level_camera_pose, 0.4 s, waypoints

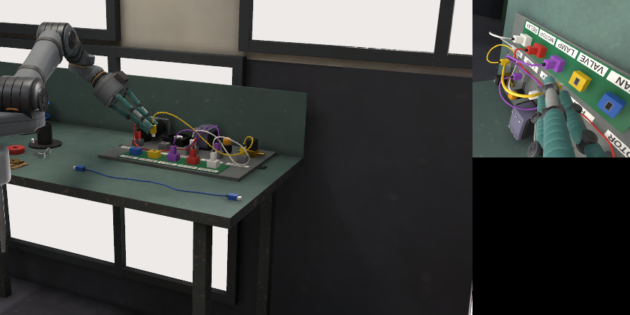R -262 438 1798, 75 62 -23, -57 43 -70, 21. Base. Camera 555, 1 29 96, 100 -3 0
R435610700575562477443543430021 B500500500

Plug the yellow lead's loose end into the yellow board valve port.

R435618700575562478443543430000
